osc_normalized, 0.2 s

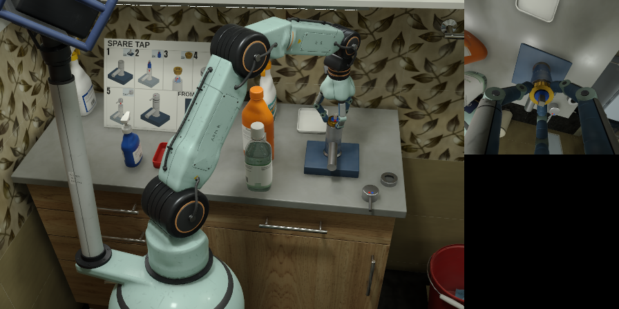R 466 -278 157, 0 0 -100, -2 -100 0, 34, tips 0 -25 146, 22 12 146, -21 13 147. Camera -781 -447 1069, 72 28 -64, 32 -94 -6

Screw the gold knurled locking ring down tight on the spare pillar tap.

[0.001, 0.001, -0.001, 0.010, -0.002, -0.662, 0.74, 0.000, -0.019, 0.012, 0.025, 0.023, 0.024, -0.024, 0.014, 0.018]
